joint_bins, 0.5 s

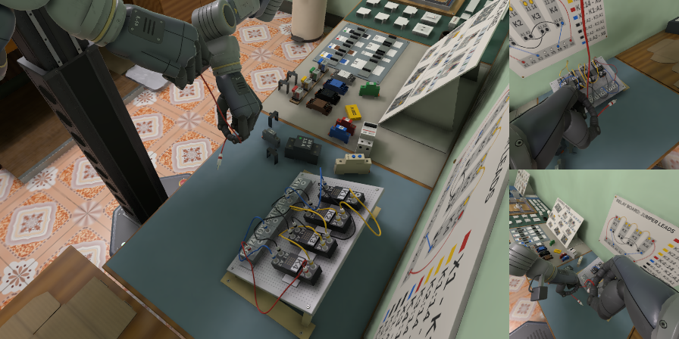R joints 42 96 -56 111 96 -79 50, 398 -31 405, -17 31 -93, 87 50 0, 0, tips 18 39 107, 19 50 108, 7 45 62, -10 43 56, -22 42 51. L joints 50 59 -91 126 39 -73 69, 400 38 183, -6 -35 -93, -98 18 0, 0, tips 17 -40 107, 19 -51 108, 7 -44 67, -10 -41 60, -22 -40 54. Torso joints 613. Base. Camera 746 -315 734, -37 46 -80, 82 58 -5

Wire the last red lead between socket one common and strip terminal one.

128 128 128 128 128 128 128 0 128 128 128 128 128 128 128 128 128 128 128 128 128 128 128 128 128 128 128 128 128 128 25 128 139 130 126 115 129 128 128 134 128 128 131 128 128 131 128 128 128 128
